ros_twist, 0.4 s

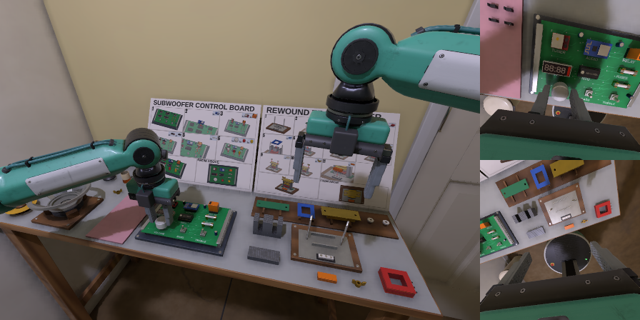R 501 9 246, 0 0 -100, 0 -100 0, 110. L 452 391 56, 1 0 -100, 18 -98 0, 37. Base. Camera 138 37 479, 80 33 -50, 38 -92 0

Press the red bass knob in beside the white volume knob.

right_twist: {linear: {x: 0.000, y: 0.000, z: 0.000}, angular: {x: 0.00, y: 0.00, z: 0.00}}
right_gripper: {position: 0.110}
left_twist: {linear: {x: 0.102, y: 0.119, z: 0.057}, angular: {x: 0.00, y: 0.00, z: 0.00}}
left_gripper: {position: 0.037}
cmd_vel: {linear: {x: 0.000, y: 0.000}, angular: {z: 0.000}}
